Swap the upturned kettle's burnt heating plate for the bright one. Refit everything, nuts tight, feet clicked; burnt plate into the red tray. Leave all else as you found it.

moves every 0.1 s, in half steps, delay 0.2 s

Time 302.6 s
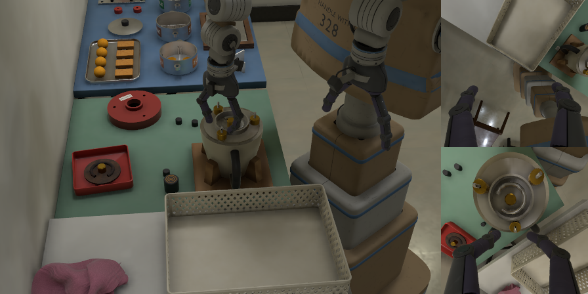C540 R498724536499600499582500443053t500464646i500533647e487635586 L563681479500600500438500578126t500575646i500426647e618603469

R412510489500414500500e509504484
R420526490500410502500e509516476
R442548493500412502500e499542476
R460568496500412502500e491566478
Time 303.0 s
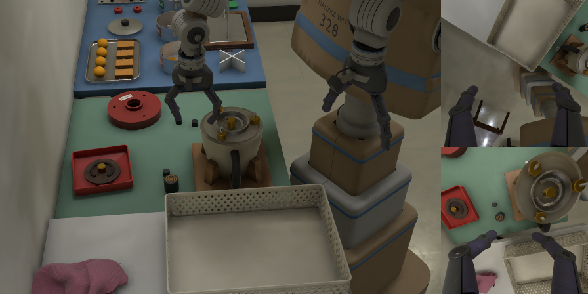C540 R481721534501600500600499491062t500461646i500539646e489630586 L563681479500600500437500578126t500575646i500426647e618603469

R474586499498414502500e491576480
R484596501500414502500e493582480
R488596501500414502500e501588478
R488592501500418502500e509584476
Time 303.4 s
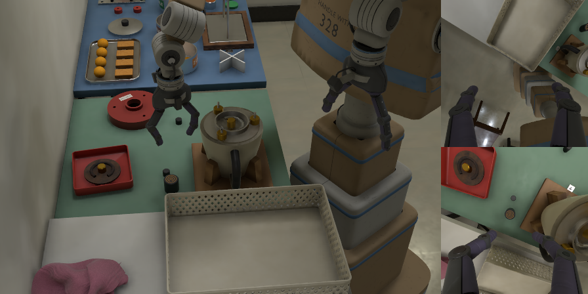C540 R471735532501600500584499554062t500461646i500539646e488642581 L563681479500600500438500578126t500575646i500426647e618603469

R492574502498436502500e511570485
R496554502498452502500e511554487
R498528502500474502500
R502508502500492500500
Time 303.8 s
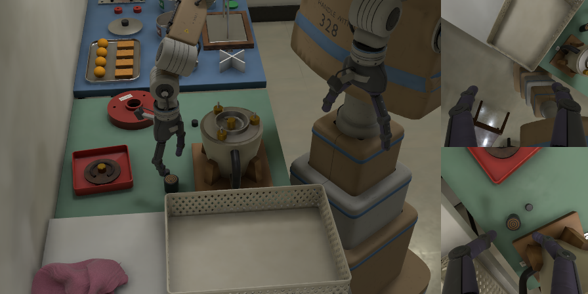C540 R468752532500600501545499589062t500461646i500539646e489659577 L563681479500600500438500578126t500575646i500426647e618602469

hold
hold
hold
hold
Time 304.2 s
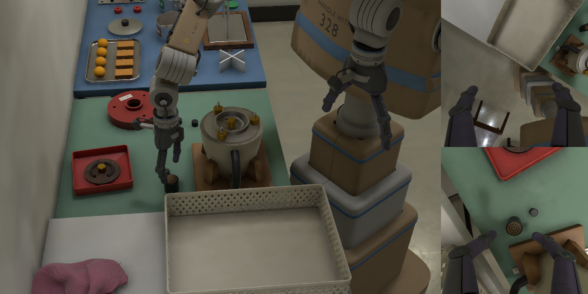C540 R467758532500600500530500595062t500461646i500539646e490662576 L563681479500600500438500578126t500575646i500426647e618602469

hold
hold
hold
R504496504
hold
hold
R504498504
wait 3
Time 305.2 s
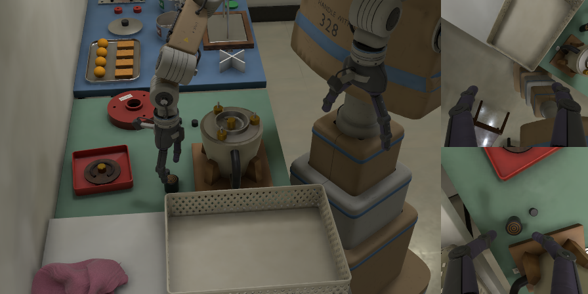C540 R468758532500600500530500595062t500461646i500539646e490662576 L563681479500600500438500578126t500575646i500426647e618603469

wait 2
R502516502t500505500i500495500
R502532502
R502534502t500505500i500495500
R502528502t500505500i500495500
R504522504t500505500i500495500
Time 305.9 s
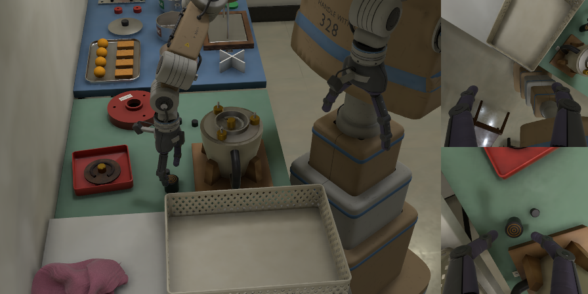C540 R468762532500600500530499595055t500464646i500536647e491665575 L563681479500600500438500578126t500575646i500426647e618603469

R502514504t500505500i500495500
R502506504t500505500i500495500
Rt500505500i500495500
R502498504t500505500i500495500
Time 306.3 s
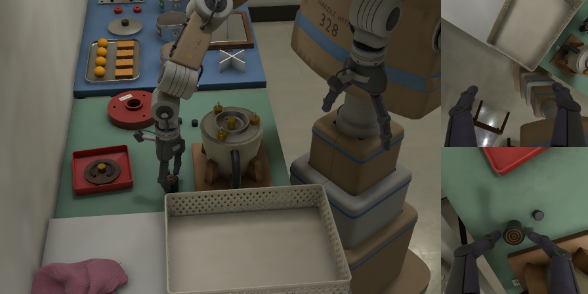C540 R468767532500600500530500595044t500470646i500531647e494670574 L563681479500600500438500578126t500575646i500426647e618603469

Rt500504500i500495500
Rt500500501i500499500
Rt500504499i500492498
Rt500510497i500485495
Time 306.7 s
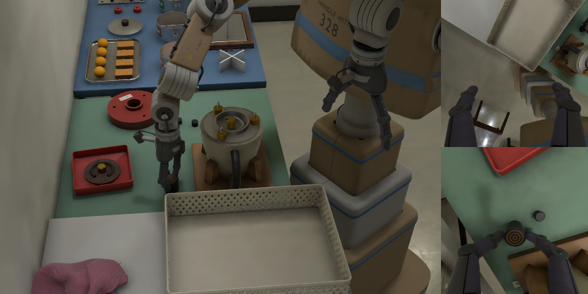C540 R468768532500600500530500595035t500475646i500526647e494670574 L563681479500600500438500578126t500575646i500426647e618603469

R502494504t500514495i500480493
R504470504
R504442504t500514496i500481494
R506416506500498500500e475446519
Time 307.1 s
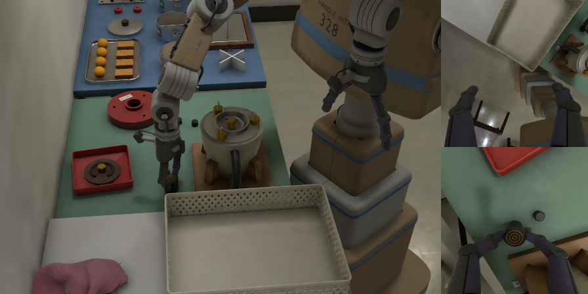C540 R468767532500600500530500595032t500476646i500525646e494670574 L563681478500600500438500578126t500575646i500426647e618603469

R510398509500496500500
R517394513500492500500
R523390513500488498500
R525396515502486498500
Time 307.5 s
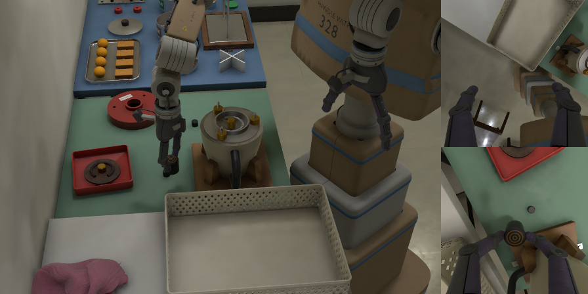C540 R469748532499600500528501596032t500476646i500525646e488658579 L563681479500600500437500578126t500575646i500426647e619603469

R527396515502486498500
R537400520500484498500e507422522
R551412527500484498500e511416529
R570440536502484498500e506438530
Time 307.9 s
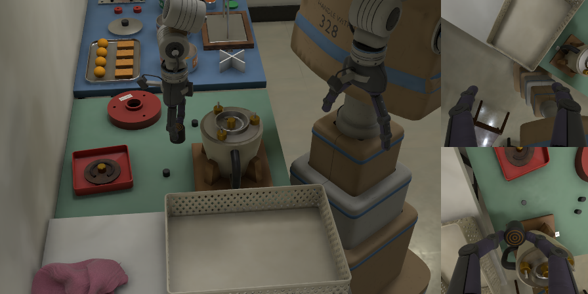C540 R474726535499600499518501598032t500476646i500525646e485642585 L563681479500600500438500578126t500575646i500426647e618603469

R586466544502484498500
R594484547502484498500
R594496547502486498500
R578504540502488498500
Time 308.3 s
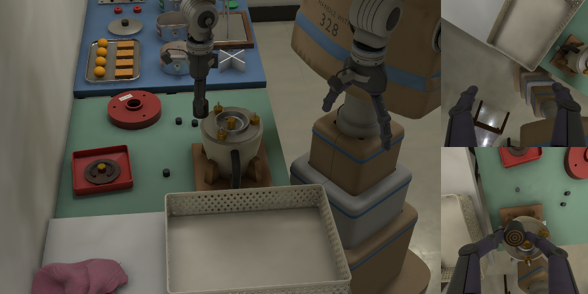C540 R487715541499600499507501600032t500476646i500525646e485628594 L563681479500600500438500578126t500575646i500426647e618602469

R562510531502490498500
R539520520
R518524509
R506516504500500498500
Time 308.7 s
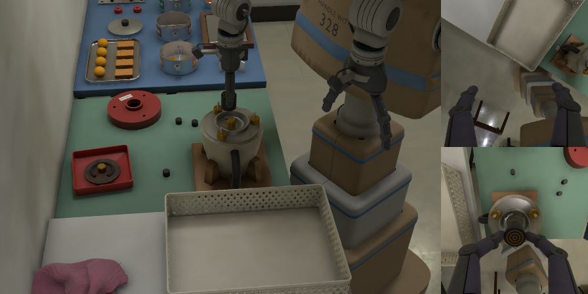C540 R505716550499600500497500600032t500476646i500525646e485627596 L563681479500600500438500578126t500575646i500426647e618603469

hold
R502498502
hold
hold
hold
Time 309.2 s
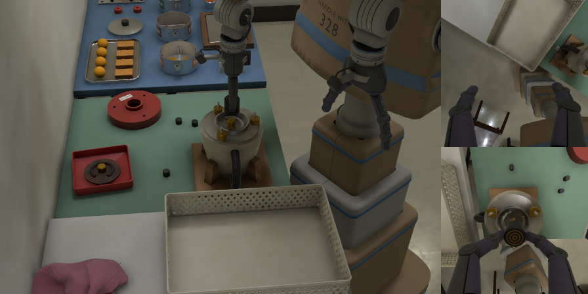C540 R506719551500600500497500600032t500476646i500525646e484629595 L563681479500600500438500578126t500575646i500426647e618603469

hold
R500498500
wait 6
R500500500
R500502498
R500504498
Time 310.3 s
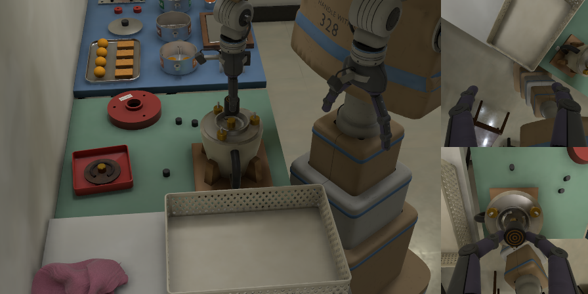C540 R506719550500600500497500600032t500476646i500525646e484629595 L563681479500600500438500578126t500575646i500426647e618603469

R500506500
R502508502
R502510504
R502510504
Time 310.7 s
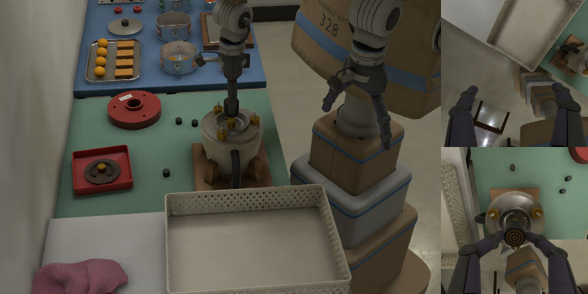C540 R506721550500600500497500600032t500476646i500525646e484630594 L563681479500600500438500578126t500575646i500426647e618603469

R502508502
R502508502
R502508502
R502510502
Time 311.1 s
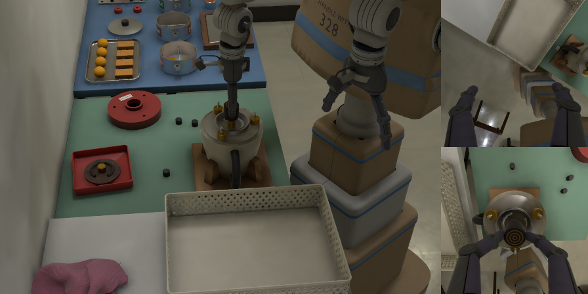C540 R506723550500600500497500600032t500476646i500525646e484632594 L563681479500600500438500578126t500575646i500426647e618603469

R502510502
R500508502
R500508502
R502508502
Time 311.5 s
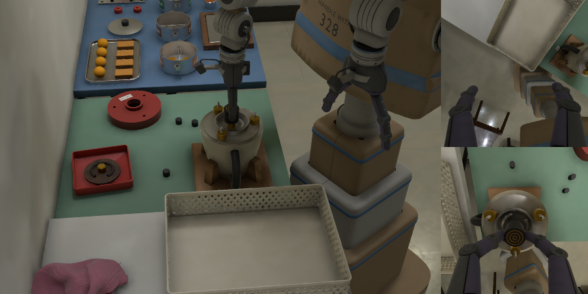C540 R506726550500600500497500600032t500476646i500525646e483634593 L563681479500600500438500578126t500575646i500426647e618603469

R502508502e502502496
R502510502
R502508502
R500508502
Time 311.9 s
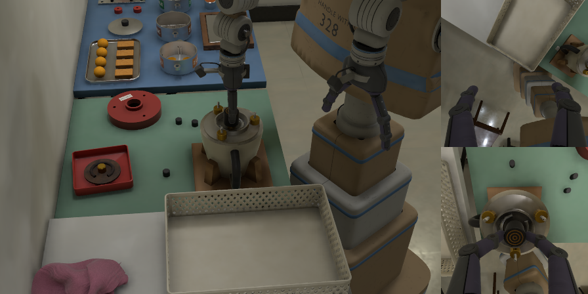C540 R506728550500600500497500600032t500476646i500525646e483635592 L563681479500600500437500578126t500575646i500426647e618603469

R502506502
hold
hold
Ri500482495
